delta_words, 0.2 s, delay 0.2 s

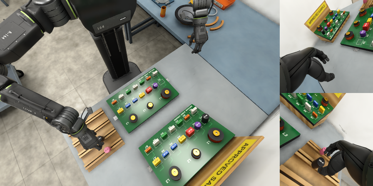R -213 638 6, 0 100 0, 61 0 -80, 43, tips 12 11 105, 20 67 106, 5 67 105, -9 34 56, -18 32 50. L 271 550 465, -1 100 0, -25 0 97, 39, tips 12 -14 105, 20 -65 106, 5 -65 105, -8 -33 56, -18 -32 50. Base. Camera 702, -2 94 35, 100 2 0

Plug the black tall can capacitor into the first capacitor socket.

R down 33 away 1 tipaway 0 close 1t500501500i500499500m500498500l500500499 L right 0 open 1t500500500i500500500m500499500l500500500 B500500500
